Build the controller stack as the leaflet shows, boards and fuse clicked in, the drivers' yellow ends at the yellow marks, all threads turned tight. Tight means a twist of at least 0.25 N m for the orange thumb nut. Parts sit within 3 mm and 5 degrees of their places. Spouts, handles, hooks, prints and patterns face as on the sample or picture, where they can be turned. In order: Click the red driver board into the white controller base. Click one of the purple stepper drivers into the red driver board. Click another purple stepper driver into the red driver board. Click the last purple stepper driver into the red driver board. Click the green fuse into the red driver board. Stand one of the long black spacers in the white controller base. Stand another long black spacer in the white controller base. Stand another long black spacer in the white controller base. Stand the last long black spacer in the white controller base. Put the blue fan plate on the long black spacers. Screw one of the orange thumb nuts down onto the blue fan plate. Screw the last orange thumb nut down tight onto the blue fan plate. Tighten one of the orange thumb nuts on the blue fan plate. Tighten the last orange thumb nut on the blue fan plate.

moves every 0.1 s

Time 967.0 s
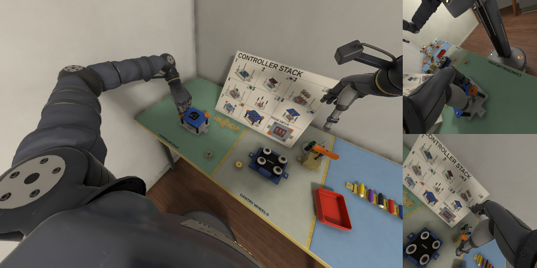C553 R591566319500600500545500589096t515488623i521606624m504606625r487607622l472604602e630553244 L478614366504600492452509587007t515468624i515437625m507455563r490457556l478458551e417554334 E527553

L500500499500523500500
L500499498500523500500e519497508
L500499498500523500500
L500499499500523501500
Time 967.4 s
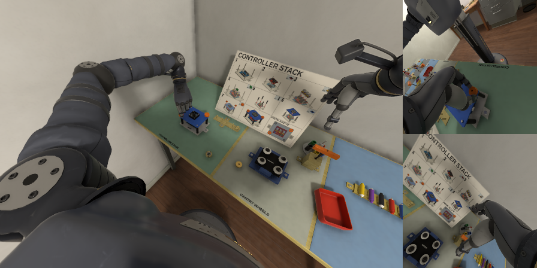C553 R591565319500600500545500589096t515488623i521606624m504606625r487607622l472604602e630553244 L478614365503600492480509598007t515468624i515438625m507455563r490457556l478458551e425554337 E527553

L499499499500522501500
L499499499500514500500
hold
hold
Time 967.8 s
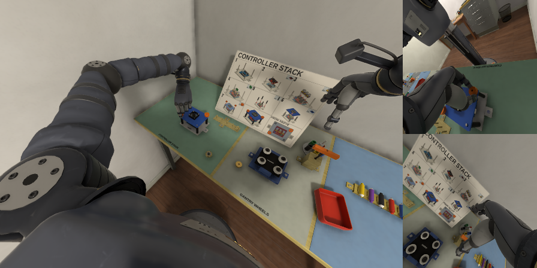C553 R591565319500600500545500589096t515488623i521606624m504606625r487607622l472604602e629553244 L478614365501600491501509600007t516468624i515438625m507455563r490457556l478458551e430554339 E527553

L499499499500507501500
L499499499500515501500
L499499499500519500500
L498499498500518500500e509495503
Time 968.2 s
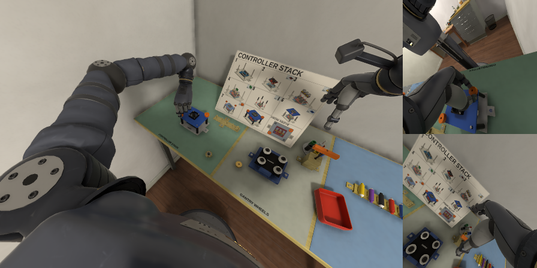C553 R591565319500600500545500589096t515488623i521606624m504606625r487607622l472604602e629553244 L478614365499600491521509597007t516468624i515438625m507455563r490457556l478458551e433554340 E527553

L498499499500511500500
hold
hold
Lt502471488i506530486
L499500499501500500500t500490497i502511497
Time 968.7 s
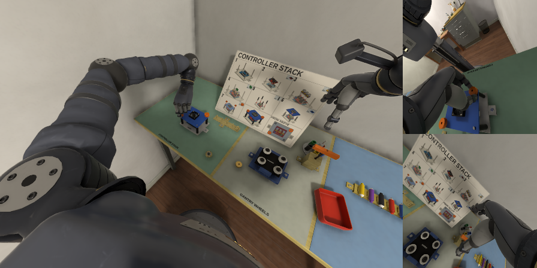C553 R591565319500600500545500589096t515488623i521606624m504606625r487607622l472604602e630553244 L478614365498600491528509596007t516469624i515438625m507455563r490457556l478458551e434553340 E527553

L497499499505500499500t500501500i500499500
L496498498509499498500t500502500i500498500
L496499499507494499500t500502500i500497500
L498499500503488499500t501502500i500496500
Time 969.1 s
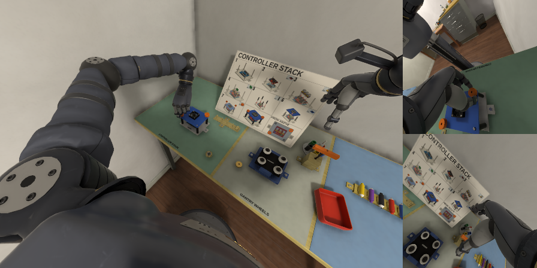C553 R591565319500600500545500589096t515488623i521606624m504606625r487607622l472604602e630553244 L477614365499600500525500597013t516473624i515435625m507455563r490457556l478458551e430551339 E527553

L500500500500477500500t500506500i500493500m500501505r500502504l500501504e488498496
L500500500500467500500t500507500i500495500m500501506r500501503l500501503
L500499500500458500500t499504500m500500506r500502507l501502506
L499500500500454499500m499500506r500501504l500500503
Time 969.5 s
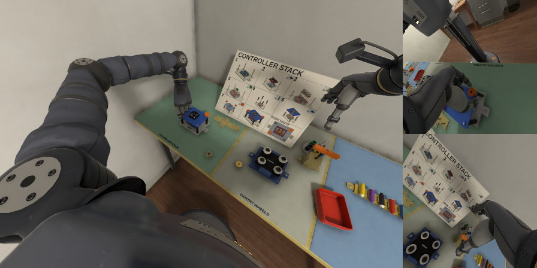C553 R591565319500600500545500589096t515488623i521606624m504606625r487607622l472604602e630553244 L477613365499600500481500598021t516479624i515429625m507456568r490459559l478460554e422551336 E527553

L499500500500452499500m499500505l500500503e463499482
L500500500500451500500m500501504r500500502l500500502
L500499500500451500500m500500502r500500502
L500500499501451499500m500500502r500500502
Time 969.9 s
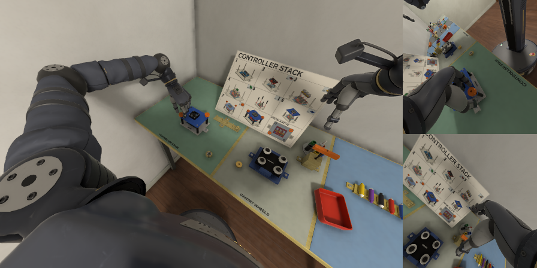C553 R591565319500600500545500589096t515488623i521606624m504606625r487607622l472604602e630553244 L477614365499600499421499562021t515478624i515429625m506457573r490459563l478460558e407552328 E527553

L500499499501451499500r500500502l501500501
Re500500501 L500499499500452499500m500500501r500500502e469494473
L500500500500454500500l500500501
L501500500500457500500l500501501
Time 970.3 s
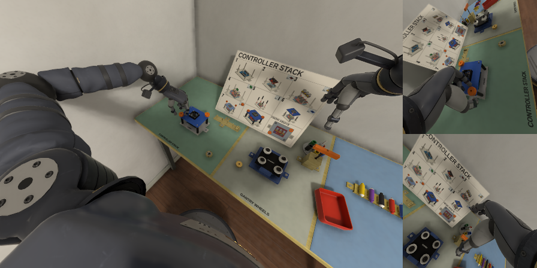C553 R591565319500600500545500589096t515488623i521606624m504606625r487607622l472604602e630553244 L477613365499600500400499496021t515478624i515429625m506456574r490460566l479460559e394550317 E527553

L500500499500460500500
L500499500500462500500
L500500500500464500500
L500500500501467500500
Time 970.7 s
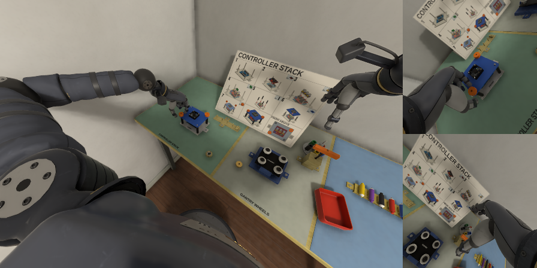C553 R591565319500600500545500589096t515488623i521606624m504606625r487607622l472604602e630553244 L477613365499600499417499444021t515478624i515429625m506456574r490460566l479461560e390550312 E527553

L501500500501471500500
L500499501500480499500
L500499501500489499500
hold
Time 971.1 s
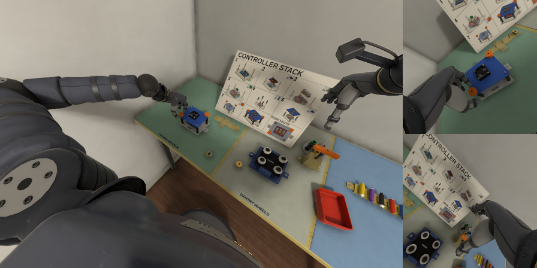C553 R591565319500600500545500589096t515488623i521606624m504606625r487607622l472604602e630553244 L477613365501600500438500422021t515478624i515429625m506456574r490460566l479461560e390550312 E527553

hold
hold
L500501500502500499500t500496500i500504500
L500502500505500498500t500495500
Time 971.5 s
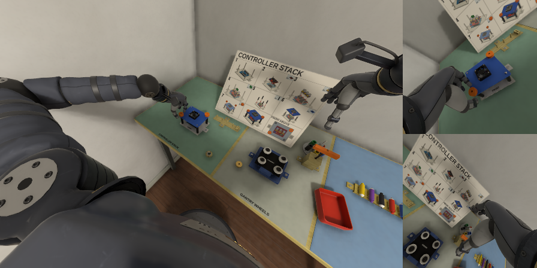C553 R591565319500600500545500589096t515488623i521606624m504606625r487607622l472604602e630553244 L477613365501600501439501421020t515478624i515429625m506456574r490460566l479461560e389550312 E527553

L500502499505500497500i500505500
L500500498504500497500t500496500i500505500
L499500499502501498500t500496500i500505500
L500500500501503499500i500505500
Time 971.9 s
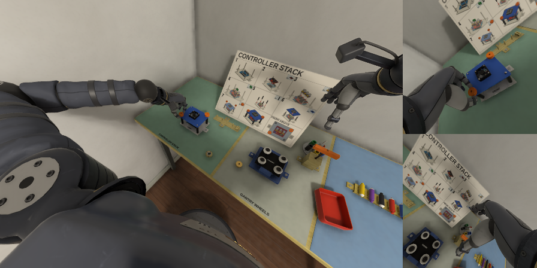C553 R591565319500600500545500589096t515488623i521606624m504606625r487607622l472604602e630553244 L477614365505600507438508422012t516472624i515435626m506456574r490460566l479461560e388551310 E527553

L500500500500505500500t500496500i500501500
L499500500500509500500t501487496i502514495m500500499r500500499l500500499
L499501501500516500500t502472489i505528488m500500497r500500497l501500497
L499501501500522500500t504461481i508539479
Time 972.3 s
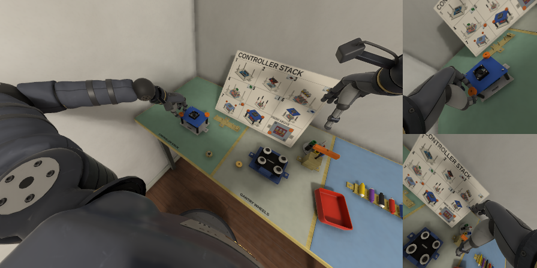C553 R591565319500600500545500589096t515488623i521606624m504606625r487607622l472604602e630553244 L477614365506600506428508431008t516470624i515437625m506456573r490460565l479461559e387551309 E527553

L499500502500525500500t504463482m500500497r500500497l501499497
L499500502500526500500t503463482i508538479m500500497r500500497l501499497
L500499501500526500500m500500497
L501499501500526500500t498464482m500500497r500500497l500500498e507498510
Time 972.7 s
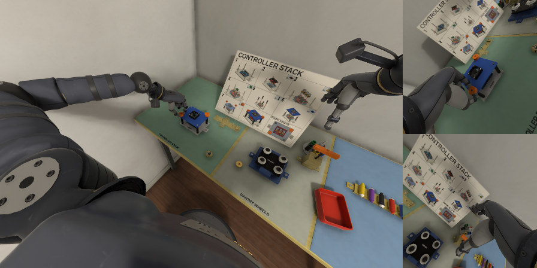C553 R591565319500600500545500589096t515488623i521606624m504606625r487607622l472604602e630553244 L476614366507600503408508462006t521468623i515437625m506456570r490460561l479460555e388551310 E527553

L501500500500526500500i508539479m500500497r500500497l500500498
L501500500500526500500
L502499500500527499500t496465482m500500497r500499497l500499498
L502499500500527499500
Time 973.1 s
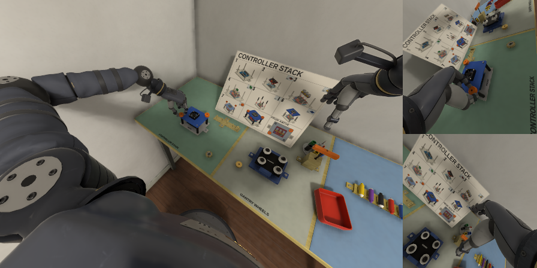C553 R591565319500600500545500589096t515488623i521606624m504606625r487607622l472604602e630553244 L477614366508600501401508493006t521467623i515437625m507456567r491460559l479460553e393551316 E527553

L502499500500526500500m500500497e516499517
L502499499500524500500
L501499499500516500500t495465482i508539478m500499498r499499499l500499499
L501499499
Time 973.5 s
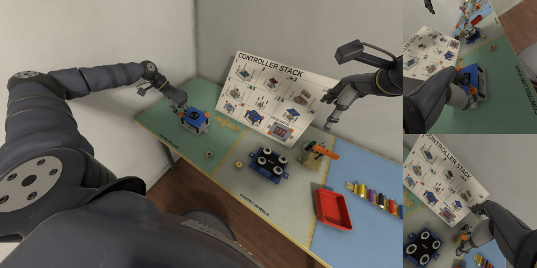C553 R591565319500600500545500589096t515488623i521606624m504606625r487607622l472604602e630553244 L477614366508600497405509529006t521467623i515437625m507456563r490459557l479459552e399552321 E527553

hold
L501499499501501500500
Lt494465483r500499500
hold
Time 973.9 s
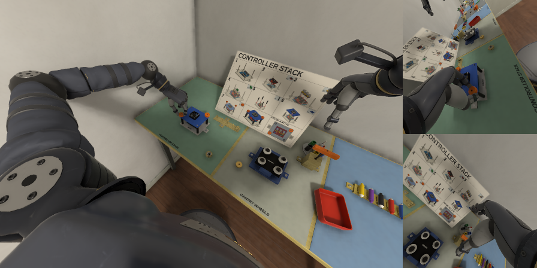C553 R591565319500600500545500589096t515488623i521606624m504606625r487607622l472604602e630553244 L477614366508600498405509530007t521468623i515437625m507455563r490458556l478458551e399552322 E527553

L501499499500502500500
L501499499500511500500t493465482i508540478
L501499499500521500500
L502499499500526500500
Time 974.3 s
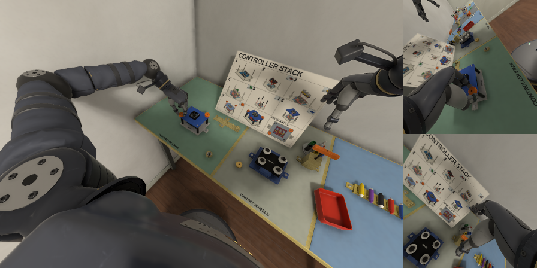C553 R591565319500600500545500589096t515488623i521606624m504606625r487607622l472604602e630553244 L477614366508600497411509544007t520468623i515437625m507455563r490457556l478458551e402552324 E527553

L502499499500528500500e525498519
L502499499500528500500
L502499499500528501500t493465482i508540477
L502499499500528501500
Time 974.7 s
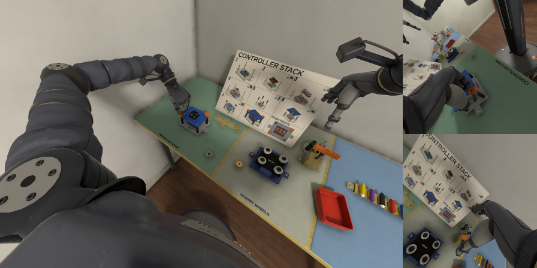C553 R591565319500600500545500589096t515488623i521606624m504606625r487607622l472604602e630552244 L477614366506600494434509575007t520468623i515437625m507455563r490457556l478458551e412551331 E527553

L501499499500526500500
L501499499500517500500
Lt491465482
hold
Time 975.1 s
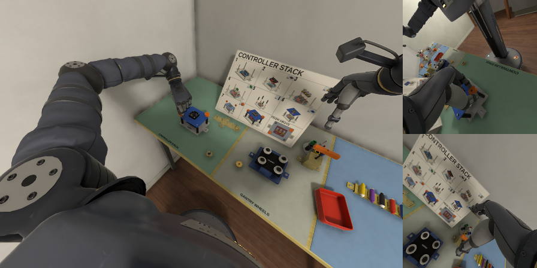C553 R591565319500600500545500589096t515488623i521606624m504606625r487607622l472604602e630552244 L478614366504600493454509588007t520468623i515437625m507455563r490457556l478458551e419552335 E527553

hold
L501499498500511500500
L501499498500522500500
L501499499500526501500e524497510
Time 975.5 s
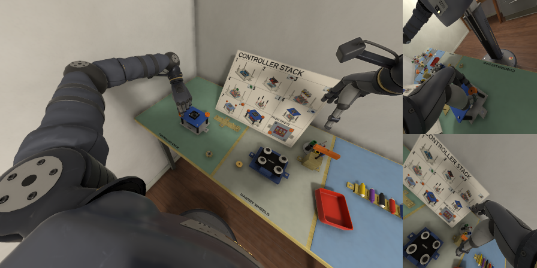C553 R591565319500600500545500589096t515488623i521606624m504606625r487607622l472604602e630552244 L478614365504600492467509594007t520468624i515437625m507455563r490457556l478458551e422552336 E527553

L501499498500527501500t490465482
L501499498501527500500
L501499498500527500500
L501499498500527500500i507541476
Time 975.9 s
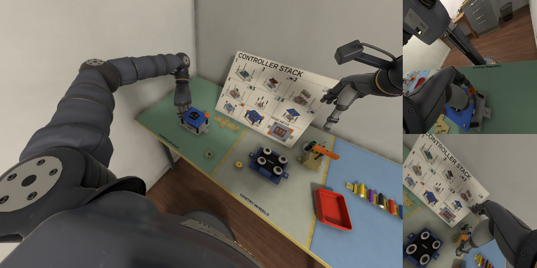C553 R591565319500600500545500589096t515488623i521606624m504606625r487607622l472604602e630553244 L477615365500600491503509600006t519468623i516438625m507455563r490457556l478458551e430553339 E527553

L504499498500526500500e517495505
L506499498500517500500t502464482i507536480
hold
L513497496t505467483i504524485
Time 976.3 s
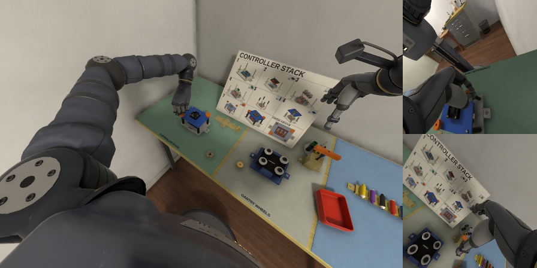C553 R591565318500600500545500589096t515488623i521606624m504606625r487607622l472604602e631553243 L476615365497600491526509596000t521455620i518450621m507455563r490457556l478458551e435551340 E527553

R505501497 L514496497501501499500t500475486i505526484
L513497497t499477488i505525485
R505501498 L507499498t497487495i503516492m500500502r500500502l500501501
L501500499500499499500t493507502i499496500m500500504r500502506l501502505
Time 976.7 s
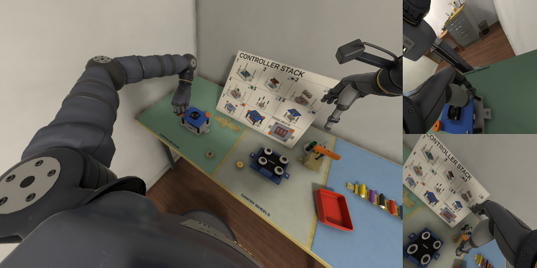C553 R591565318500600500545500589096t515488623i521606624m504606625r487607622l472604602e631553243 L475615365497600491527509596000t523454620i517449622m507455563r490457557l478459551e435551340 E527553

L500497500t492522505i498482503m500503508r500502505
R501501501 L501493500t493522504i498481503m500501509r500502507l501501507
L501490500t495519503i498482503
R499500501 L498490500500499500500t497510501i499492501r500500504
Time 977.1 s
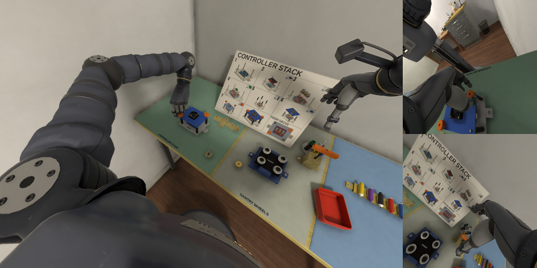C553 R590565319500600500545500589096t515488623i521606624m504606625r487607622l472604602e630553244 L474612365498600491527509596017t516476624i515430625m507457573r490460564l479461558e432550340 E527553

L497493500500495500500t499503500i500498500m499500502
R499499500 L498497500501490500500t500499500
L500500500501481500500t500499500
L501500500501472500500e483500495
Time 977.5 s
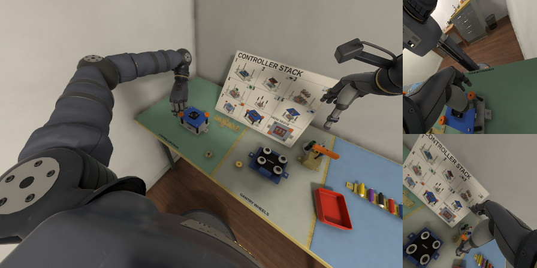C553 R590565319500600500545500589096t515488623i521606624m504606625r487607622l472604602e630553244 L474610366499600492516508598021t515478624i515428625m506457574r490460566l479460559e429550339 E527553

R500500500 L501500500501465500500
R500500499 L501499499501461500500
R501500499 L502499499501459500500e466499485
L502499499502458500500
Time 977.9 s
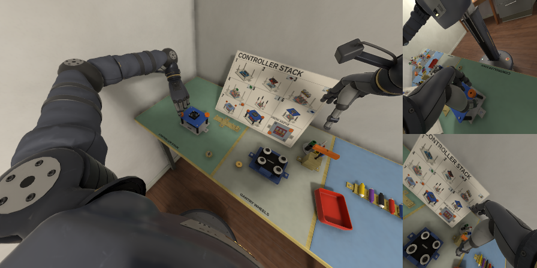C553 R591565319500600500545500589096t515488623i521606624m504606625r487607622l472604602e630553244 L475610365502600494458506590021t515478625i515428625m506457574r490460566l479460559e418550334 E527553

L502499499502458500500
R500500499 L501499499501458500500
L501499500501458501500e465497476
L501499499501458501500
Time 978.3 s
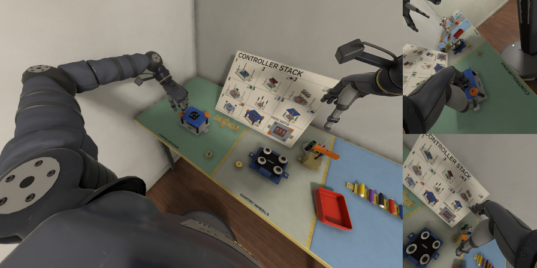C553 R591565319500600500545500589096t515488623i521606624m504606625r487607622l472604602e630553244 L475610366504600497417504556021t515478625i515428625m506457574r490460566l479460559e403550325 E527553

L501499499501458501500
L501499499501458501500
L502499500500459501500
L502499499500460501500
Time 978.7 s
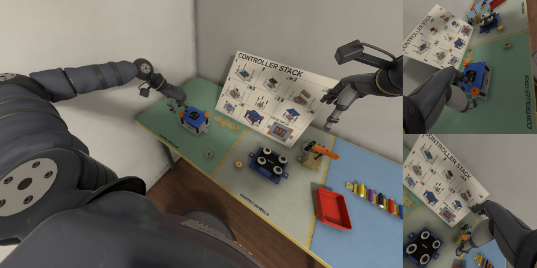C553 R591565319500600500545500589096t515488623i521606624m504606625r487607622l472604602e630553244 L476610366502600500400502490021t515478625i515428625m506457574r490460566l479460559e392550315 E527553

L502499500500461501500
L502499500500462500500
L502500500499465500500
L501500500499468501500
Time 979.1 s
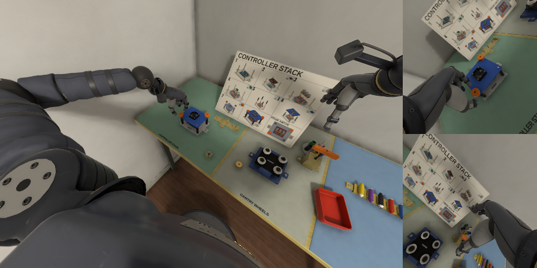C553 R591565319500600500545500589096t515488623i521606624m504606625r487607622l472604602e630553244 L477610365500600500420501440021t515478625i515428625m506457574r490460566l479460559e389550311 E527553

L501499500500475501500
L501499501500484500500
L501499501500492500500
hold
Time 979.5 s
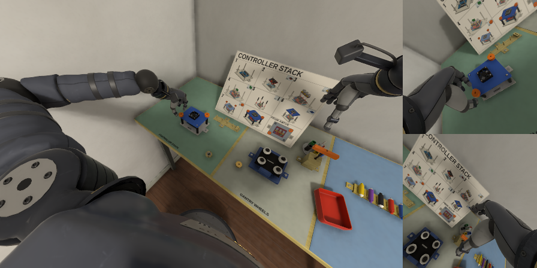C553 R591565319500600500545500589096t515488623i521606624m504606625r487607622l472604602e630553244 L477610366500600500438500422021t515478625i515428625m506457574r490460566l479460559e390550312 E527553

L500500500500499500500
hold
hold
L500501499
L500503499
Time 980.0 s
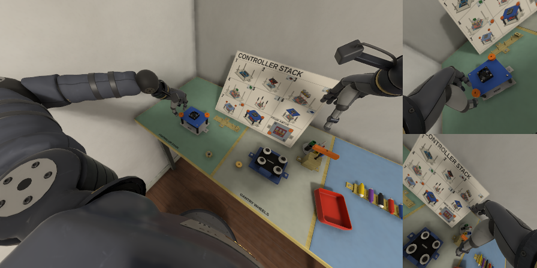C553 R591565319500600500545500589096t515488623i521606624m504606625r487607622l472604602e630553244 L477610365500600500439500421021t515478625i515428625m506457574r490460566l479460559e390550312 E527553

Re501500500 L500506499e501497501
L500509499
L501508500
L500507500
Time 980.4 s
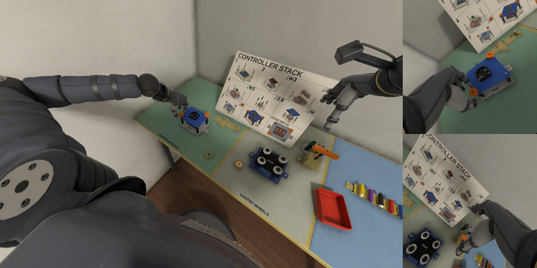C553 R591566319500600500545500589096t515488623i521606624m504606625r487607622l472604602e630553244 L477613365500600500439500421021t515478625i515428625m506457574r490460566l479460559e390550313 E527553

L500504500
hold
hold
Lt500498500
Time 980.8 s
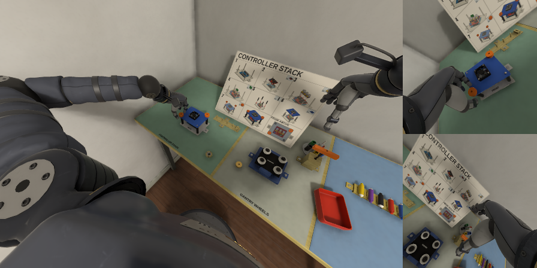C553 R591566319500600500545500589096t515488623i521606624m504606625r487607622l472604602e630553244 L477614365500600500439500421021t515478625i515428625m506457574r490460566l479460559e390550313 E527553

L499500500502500498500t501494500i500505500
L499500500504500496500t500494500
L499501499505500496500t500495500
L499501498504500497500t500495500i500505500
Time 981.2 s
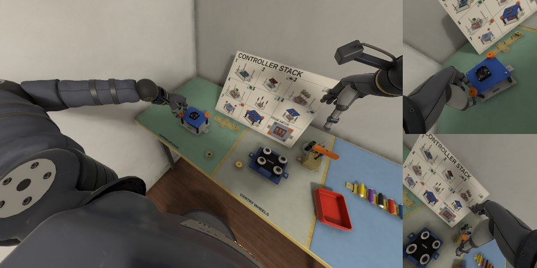C553 R591566319500600500545500589096t515488623i521606624m504606625r487607622l472604602e630553244 L477614365504600506439507421013t515472625i516433625m506457574r490460566l479460559e389550311 E527553

L500500499502501498500t500495500i500505500
L500500500501503499500t500495500i500505500
L500500500500505500500t501493498i501507498
L500500500500509500500t502477492i503521492m500500497r500500498l500500498
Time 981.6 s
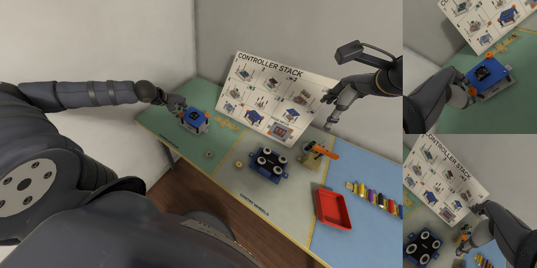C553 R591566319500600500545500589096t515488623i521606624m504606625r487607622l472604602e630553244 L477614365506600506435508425009t515470625i516436626m506457574r490460566l479460559e388551309 E527553

L500500501500516500500t504464483i506534483r500500497
L499500501500522500500t504461480i507538480m500500497l500500497
L500500502500525500500t503460479i508538479m500500497r500500497
L501500502500526500500t501462480i508539479m500500497r500500497l501499498
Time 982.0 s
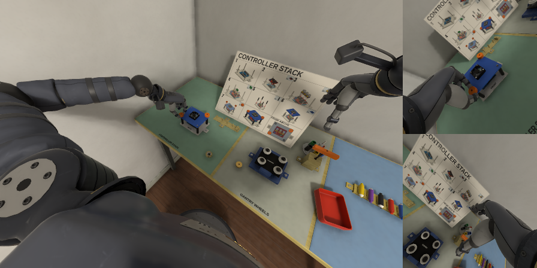C553 R591565319500600500545500589096t515488623i521606624m504606625r487607622l472604602e630553244 L477615366507600504415508449006t522467624i515436625m506456570r490460562l479460556e388550309 E527553

L501499501500527500500t497462481m500500497l501499498
L502499500500527500500m500500497r500500497l501499498
L501499501500526500500
L501500500500526499500t494463481m500500497r500499497l500500498
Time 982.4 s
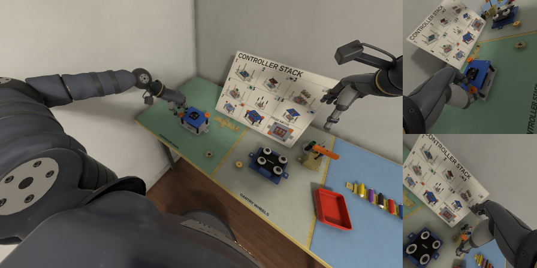C553 R591566319500600500545500589096t515488623i521606624m504606625r487607622l472604602e630553244 L477615366508600501402508483005t524466624i515437625m506456567r490460559l479459554e390551313 E527553

L502499500500527499500
L503499499500527500500t491464481i508540478m500500497r500499498l500500498e516498518
L502499499500527500500
L501498501501525500500t489464481m500499498r499499498l500499498
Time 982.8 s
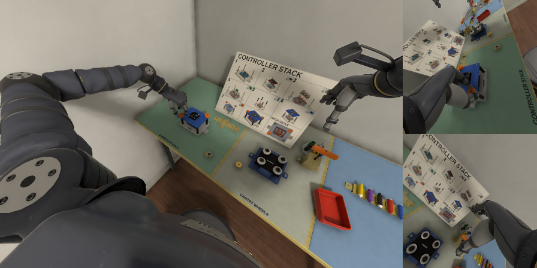C553 R591566319500600500545500589096t515488623i521606624m504606625r487607622l472604602e630553244 L477615365509600497403509521003t525465623i515438625m506456564r490459557l479459552e396551320 E527553

L501499503501516500500
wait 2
Lt490466482r500499500
Lt496474488i505528486
L500499503500500500500t496491497i501510497
